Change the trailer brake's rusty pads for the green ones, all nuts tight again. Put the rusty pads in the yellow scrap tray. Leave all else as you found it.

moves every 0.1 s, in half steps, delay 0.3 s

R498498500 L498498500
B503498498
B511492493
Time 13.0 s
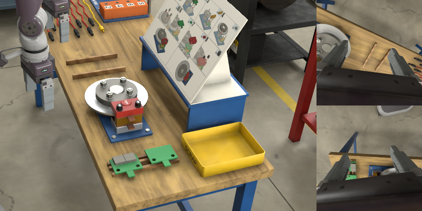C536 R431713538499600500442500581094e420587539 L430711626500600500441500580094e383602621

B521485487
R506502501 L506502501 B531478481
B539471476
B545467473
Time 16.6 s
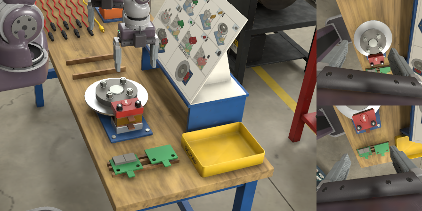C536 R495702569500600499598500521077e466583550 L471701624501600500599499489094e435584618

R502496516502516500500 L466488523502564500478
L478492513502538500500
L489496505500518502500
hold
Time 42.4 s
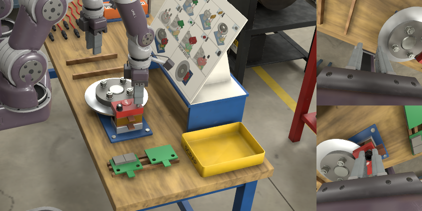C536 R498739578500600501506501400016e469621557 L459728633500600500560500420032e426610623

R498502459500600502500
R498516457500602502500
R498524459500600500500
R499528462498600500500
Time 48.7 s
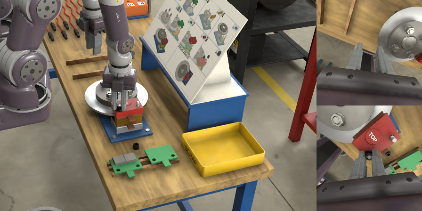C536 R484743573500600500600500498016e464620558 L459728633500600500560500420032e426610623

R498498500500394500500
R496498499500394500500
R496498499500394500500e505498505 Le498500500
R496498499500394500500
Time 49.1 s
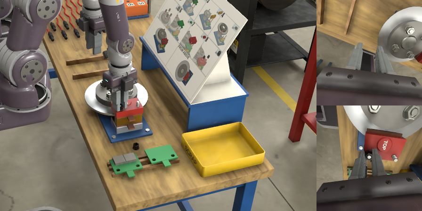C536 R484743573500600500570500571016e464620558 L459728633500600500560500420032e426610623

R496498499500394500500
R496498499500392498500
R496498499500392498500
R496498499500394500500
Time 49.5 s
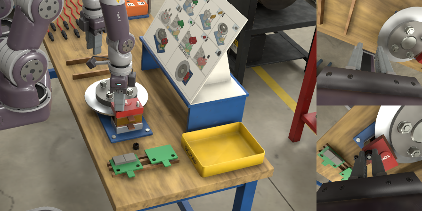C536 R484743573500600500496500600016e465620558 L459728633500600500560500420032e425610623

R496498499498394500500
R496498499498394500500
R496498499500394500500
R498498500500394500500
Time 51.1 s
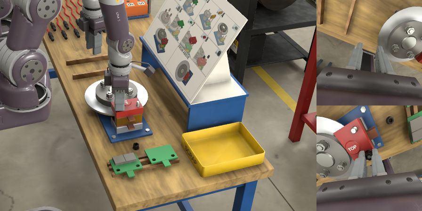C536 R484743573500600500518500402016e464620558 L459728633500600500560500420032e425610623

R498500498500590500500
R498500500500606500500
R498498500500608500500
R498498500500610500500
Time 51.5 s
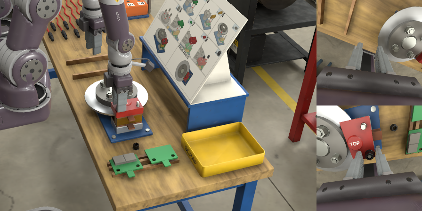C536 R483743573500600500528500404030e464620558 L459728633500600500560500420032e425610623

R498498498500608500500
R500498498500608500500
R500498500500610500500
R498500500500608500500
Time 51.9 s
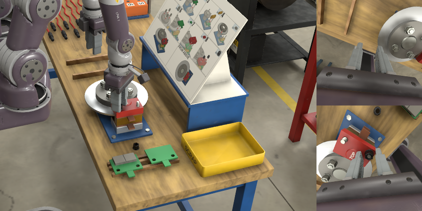C536 R483743573500600500449500414030e464620558 L459728633500600500560500420032e425610623

R498500500500608500500
R498498500500608500500
R498498500500608500500
R498498498500610500500
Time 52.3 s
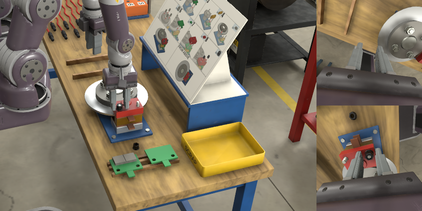C536 R484743573500600500402500480030e464620558 L459728633500600500560500420032e425610623

R498498498502610500500
R498498500502608500500
R498498500500608500500
R498498500500608500500
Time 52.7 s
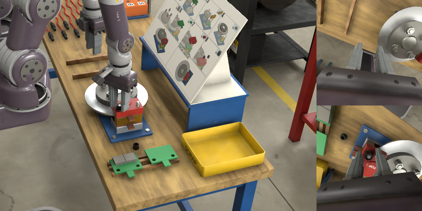C536 R483743573500600500414500551030e464620558 L459728633500600500560500420032e425610623

R498498500502608500500
R500500500502608500500
R498500498500608500500
R498498498500608500500
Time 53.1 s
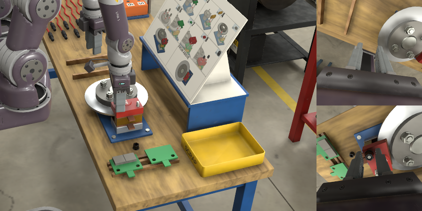C536 R483743573500600500491500600030e464620558 L459728633500600500560500420032e425610623

R498498500502608500500e506496503 Le498500500
R498498500502608500500
R498500500500604500500
R498498500500580500500
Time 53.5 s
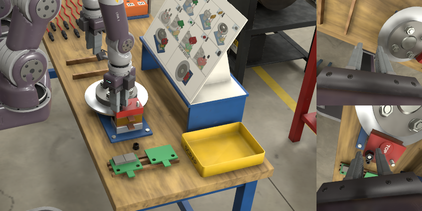C536 R483743573500600500560500580030e464620558 L459728633500600500560500420032e425610623

R498498500500556500470
R498498498500530500500
R498498498500512500500
hold
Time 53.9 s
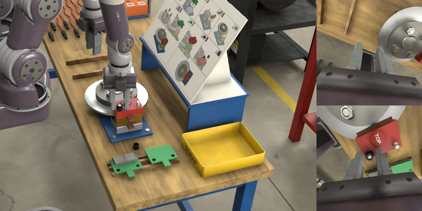C536 R483743573500600500600500508030e465620558 L459728633500600500560500420032e425610623

hold
hold
hold
R498498498500454500500
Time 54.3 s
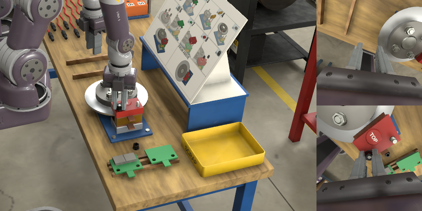C536 R484743573500600500600500493016e465620558 L459728633500600500560500420032e425610623

R498498498500410500500
R498498498500396500500
R498498498500396500500
R498498498500394500500
R498498498500394500500
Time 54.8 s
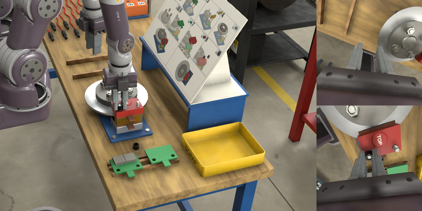C536 R484743573500600500593500536016e465620558 L459728633500600500560500420032e425610623

R498498498500396498500
R498498498500396498500
R498498500500396500500
R498498500500396500500
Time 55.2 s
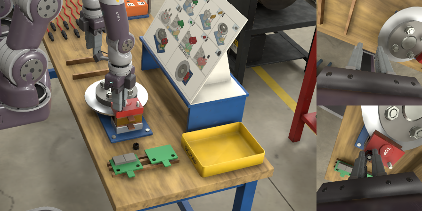C536 R483743573500600500539500592016e465620558 L459728633500600500560500420032e425610623

R498498500500396498500
R498498500500394498500
R498498500498396498500
R498498500498394498500
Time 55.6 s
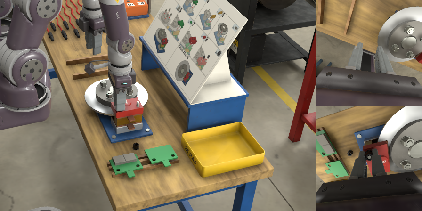C536 R483743573500600500460499592016e465620558 L459728633500600500560500420032e425610623

R498498500500396500500
R498498500500396500500
R498498500500396500500
R498498500500396500500
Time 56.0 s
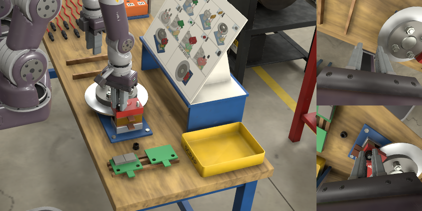C536 R484743572500600500410500544016e464620558 L459728633500600500560500420032e425610623

R498498500500396498500
R498498500500396498500
R496498499500396498500
R496498499500396498500
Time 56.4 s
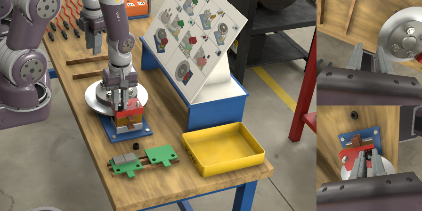C536 R484742572500600500410500456016e464620557 L459728633500600500560500420032e425610623

R496498499500396498500
R496498499500394500500
R496498499500394500500
R496498499500404500514
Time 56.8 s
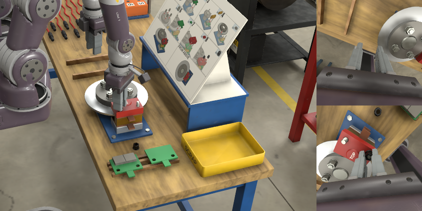C536 R484742573500600500469500405016e464620557 L459728633500600500560500420032e425610623

R496498499500442500500
R498498500500492498500
R498498500500546498500
R498498498500590500500
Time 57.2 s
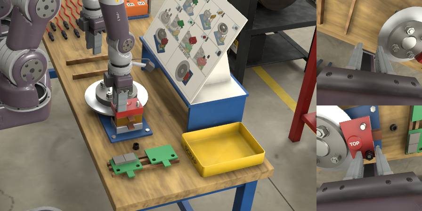C536 R483742573500600500541500409030e464620557 L459728633500600500560500420032e425610623

R498500498500606502500
R498500500500608500500
R500498500500608500500
R498498500502610500500
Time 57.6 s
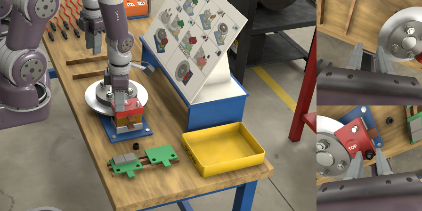C536 R483742573500600500498500400030e464620557 L459728633500600500560500420032e425610623

R498498500500608500500
R498498498500608500500
R498498500500608500500
R498500500500610500500
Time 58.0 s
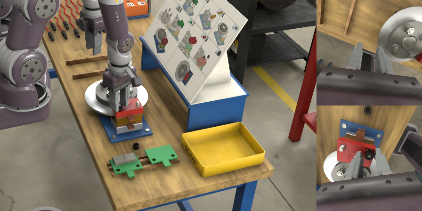C536 R483742573500600500425500434030e464620557 L459728633500600500560500420032e425610623

R500500500500608500500
R500498498502608500500
R498498498502610500500
R498498500500608500500
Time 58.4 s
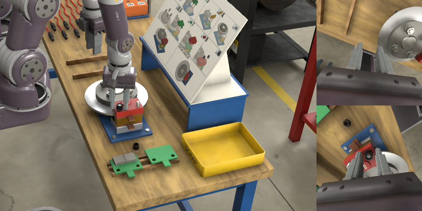C536 R483742573500600500401500512030e464620557 L459728633500600500560500420032e425610623

R498498500500608502500
R498498500502608500500
R498500500502608500500
R498498498500606500500
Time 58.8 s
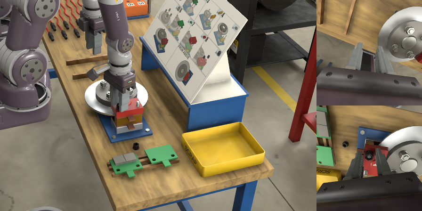C536 R484742573500600500434500575030e464620557 L459728633500600500560500420032e425610623

R498498498500608500500
R498498500502608500500
R498498500502608500500
R498498500500608500500
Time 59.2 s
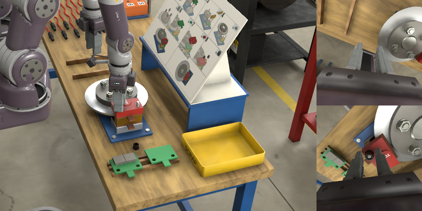C536 R484742573500600500522500598030e464620557 L459728633500600500560500420032e425610623

R498500500500608500500
R498500500500604500500
R498498498500582500500
R498498498500558500470
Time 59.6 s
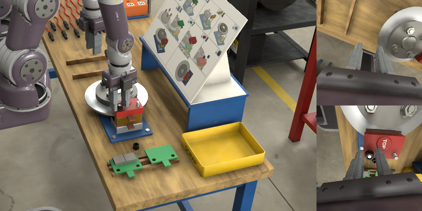C536 R483742573500600500587500549030e464620557 L459728633500600500560500420032e425610623

R498498500502532500500
R500498500502512500500
hold
hold
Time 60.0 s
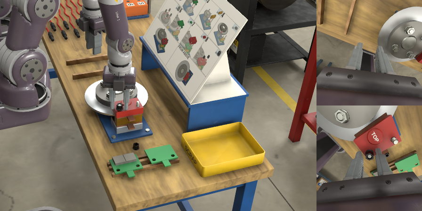C536 R483742573500600500600500496030e464620557 L459728633500600500560500420032e425610623

hold
hold
hold
hold
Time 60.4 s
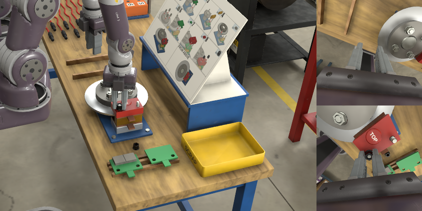C536 R484742573500600501600500493017e464620557 L459728633500600500560500420032e425610623

R498500500498456500500
R498498500498410498500
R498498500500396498500
R498498500500396500500
R498498500500396500500
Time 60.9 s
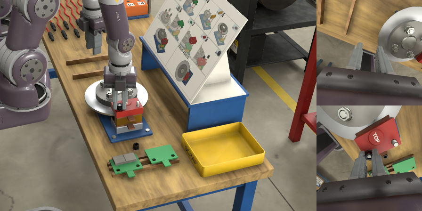C536 R484742573500600500600500507016e464620557 L459728633500600500560500420032e425610623

R498498500500396500500
R498498500500396500500
R498498500500396500500
R498498500500396500500
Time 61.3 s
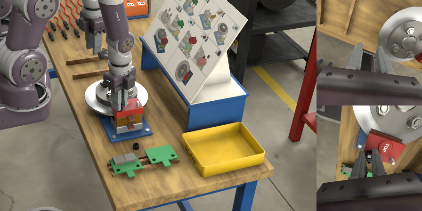C536 R484742573500600500564500577016e464620557 L459728633500600500560500420032e425610623

R498498500500396498500
R498498500500396498500
R498498500500396500500
R498498500500396500500
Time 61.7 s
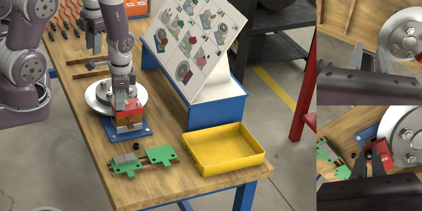C536 R484742573500600500479500598016e464620557 L459728633500600500560500420032e425610623

R498498500500394498500
R498498500500396498500
R498498500498396500500
R498498500498396500500
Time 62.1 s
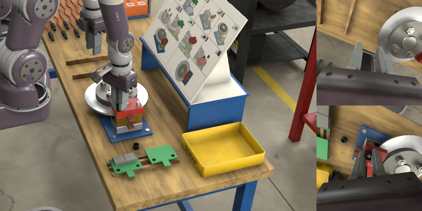C536 R484742573500600500415500553016e464620557 L459728633500600500560500420032e425610623

R498498500500396498500
R498498500500396498500
R498498500500396500500
R498498500500396500500
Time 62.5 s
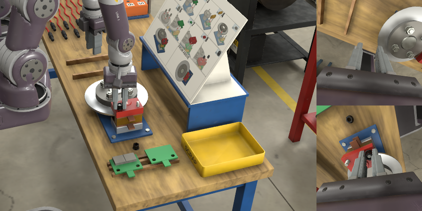C536 R484742573500600500403500475016e463620557 L459728633500600500560500420032e425610623

R498498500500396498500
R498498500500396498500
R498498500500396500500
R498498500500396500500
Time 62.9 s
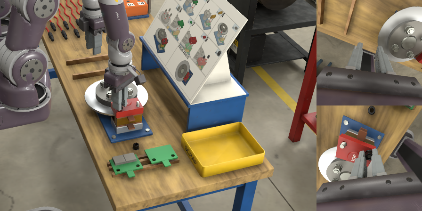C536 R484742573500600500442500419016e463620557 L459728633500600500560500420032e425610623

R498498500500404498514
R498498500500442500500
R498498500500490500500
R498500500502544500500
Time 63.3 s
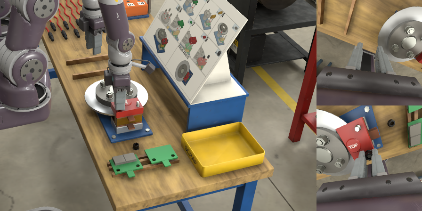C536 R484742573500600500528500404016e463620557 L459728633500600500560500420032e425610623

R498500498502588500500
R498498498500604500500
R498498500500606500500
R498498500500606500500
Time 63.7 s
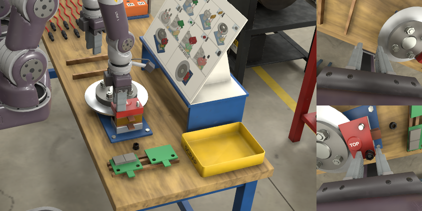C536 R483742573500600500520501402030e463620557 L459728633500600500560500420032e425610623

R498498498500606500500
R498498498500606500500
R498500500500606502500
R498500500500604502500
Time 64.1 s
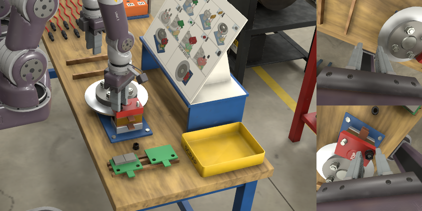C536 R483742573500600500442500418030e463620557 L459728633500600500560500420032e425610623

R498498500500604500500
R498498500500604500500
R498498500500606500500
R498498498500606500500
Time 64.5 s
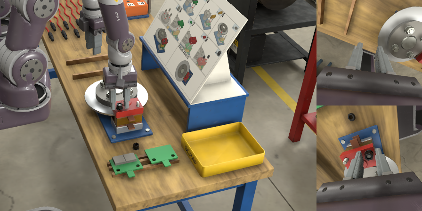C536 R483742573500600500401500485030e463620557 L459728633500600500560500420032e425610623

R498498498502606500500
R498500500502606500500
R498500500500606500500
R500498500500604500500
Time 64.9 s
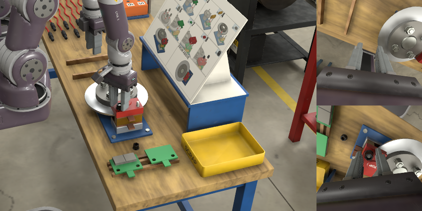C536 R483742573500600500422500562030e463620557 L459728633500600500560500420032e425610623

R500498500500604500500
R498498500500604500500
R498498498502598500500
R498498498502570500500
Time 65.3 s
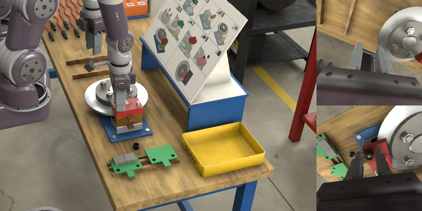C536 R483742573500600500481500598030e463620557 L459728633500600500560500420032e425610623

R498498500500538500470
R498498500500516500500
R498500500500506500500
hold
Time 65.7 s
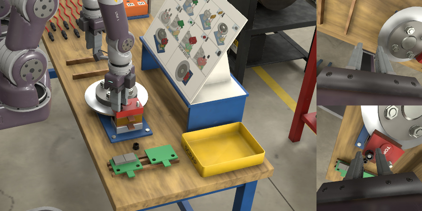C536 R483742573500600500551500586030e463620557 L459728633500600500560500420032e425610623

hold
hold
hold
R498500500500458500500
R498498500500416500500
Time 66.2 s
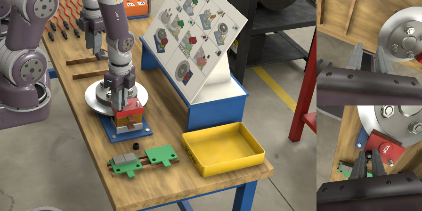C536 R484742573500600500556500583016e463620557 L459728633500600500560500420032e425610623

R498498500500400500500
R498498500500400500500
R498498500500400500500
R498498500500400500500
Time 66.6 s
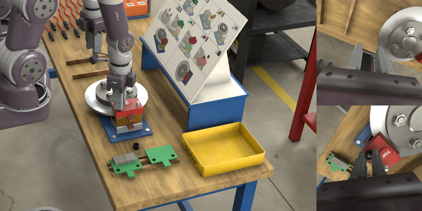C536 R484742573500600500518500598016e463620557 L459728633500600500560500420032e425610623

R498498500500402500500
R498498500500402498500
R498498500500402498500
R498498500500402500500
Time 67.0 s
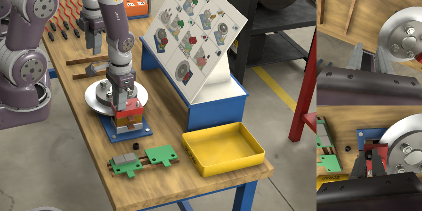C536 R484742573500600500444500583016e463620557 L459728633500600500560500420032e425610623

R498496500500400500500
R498496500500400498500
R498496500500400498500
R498496500500400500500
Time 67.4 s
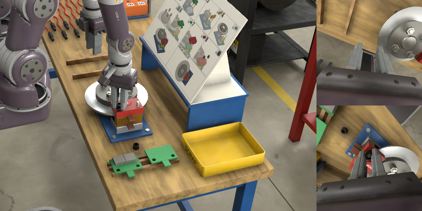C536 R484742573500600500405500530016e463620556 L459728633500600500560500420032e425610623

R498496500500400498500
R498496500500400498500
R496496499500400498500
R496496499500402498500
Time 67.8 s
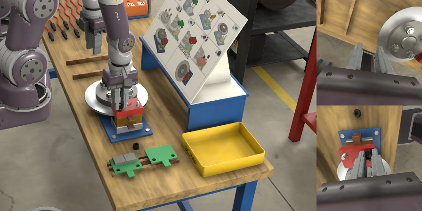C536 R484742573500600500415500447016e463620556 L459728633500600500560500420032e425610623

R498496500500400500500
R498498500498408500500
R498498500500444500500
R498498500500482500500
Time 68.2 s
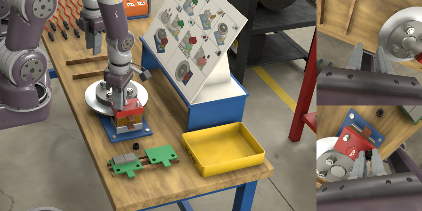C536 R484741573500600501467501406016e463619556 L459728633500600500560500420032e425610623

hold
hold
R498484500
R498472498500504500500
